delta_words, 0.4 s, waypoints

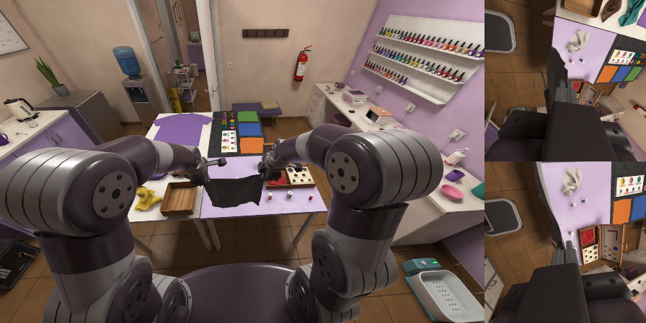R 90 517 432, -16 92 35, -6 -37 93, 6. L -146 518 412, 4 93 37, -7 -37 93, 2. Base. Camera 1857, 0 71 71, 100 0 0

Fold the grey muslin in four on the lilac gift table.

R down 16 away 2 tipaway 0 close 6 L down 16 away 2 tipaway 0 close 2 B500500500
